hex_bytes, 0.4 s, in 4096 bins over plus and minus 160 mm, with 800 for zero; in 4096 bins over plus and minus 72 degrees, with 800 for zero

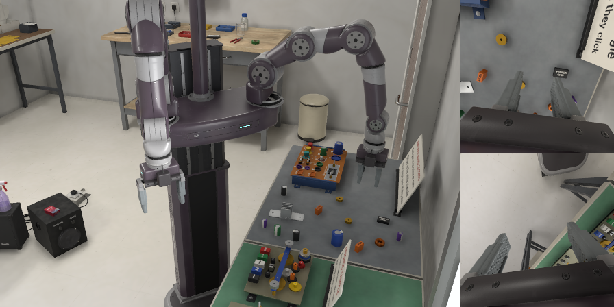R -195 693 1009, 0 100 0, 91 0 40, 94. L 458 803 1285, 0 100 1, 90 0 -43, 46. Base. Camera 938, -1 47 88, 100 1 0

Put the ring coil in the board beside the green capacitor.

80080080080080080000046D9E29C480080080081C800800800
